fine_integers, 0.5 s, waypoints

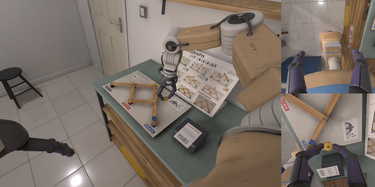R 395 -493 139, 0 0 -100, -30 -95 1, 20, tips 0 -18 145, 0 18 146. L 284 48 350, -1 0 -100, 0 -100 0, 126, tips 0 75 146, 0 -74 147. Base. Head -40 42. Camera 82 -57 642, 56 -48 -67, -64 -77 0
39509,-49273,13891,31010,-4708,-40,1992,0,-1842,14513,0,1809,14628,28442,4806,34968,-31381,-37,144,12610,0,7455,14602,0,-7401,14657,0,0,0,-6995,7348

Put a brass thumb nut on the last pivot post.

39458,-49280,13924,31009,-4710,-33,510,0,-970,14157,0,444,14170,28373,4802,34982,-31380,-34,122,12610,0,7456,14602,0,-7401,14657,5304,6,-1,-6982,7349
